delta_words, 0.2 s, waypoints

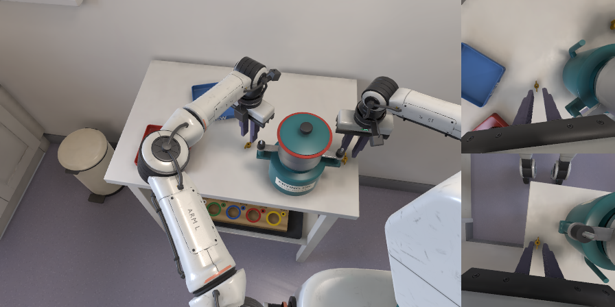R 307 834 467, 0 100 0, -98 0 19, 24. L 18 812 522, 0 100 0, 75 0 -66, 24. Base. Camera 890, -4 87 49, 100 5 0

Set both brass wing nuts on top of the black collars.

R right 1 down 9 away 1 tipaway 1 ccw 3 L left 2 down 28 away 6 tipaway 1 ccw 4 B500500500
